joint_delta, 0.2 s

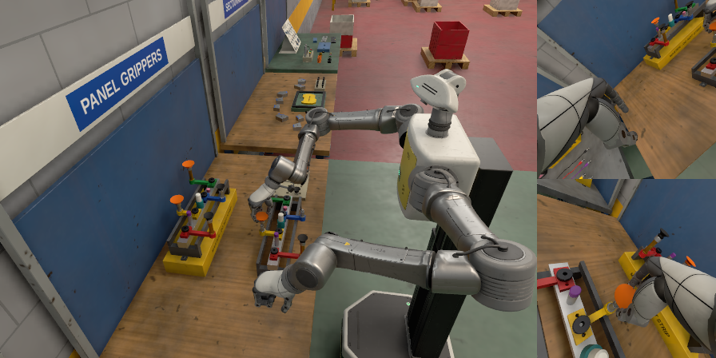R joints 73 34 -83 104 43 -57 62, 649 54 168, 0 0 -100, 81 58 0, 17, tips 15 26 134, 17 70 135, 7 48 68, -12 46 60. L joints 95 117 -104 121 94 -41 11, 502 551 333, 0 0 -100, -98 20 0, 26, tips 14 -21 134, 16 -80 136, 7 -47 80, -11 -44 71. Torso joints 844. Base. Camera 372 1093 1134, 18 -79 -58, -98 -19 -5

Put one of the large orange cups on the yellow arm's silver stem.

R500500500501499501500487t499510498i501492498m500500500 L500500500499501500499501t500500500i499500500m500500500r500500500 B500500500
